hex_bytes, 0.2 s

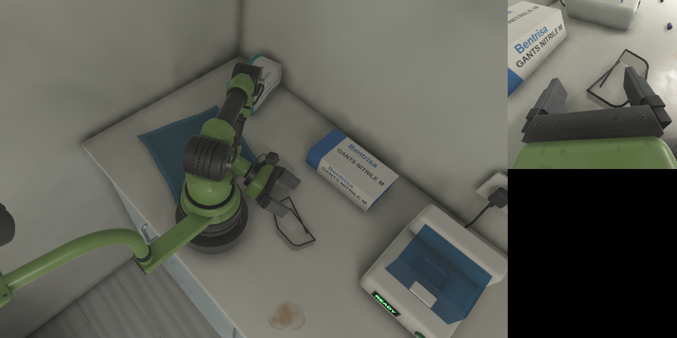R 138 763 427, 86 29 -41, -36 -21 -91, 94. Camera 809, 5 83 55, 100 -6 0

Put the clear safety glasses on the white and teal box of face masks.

7F5766775800800800000
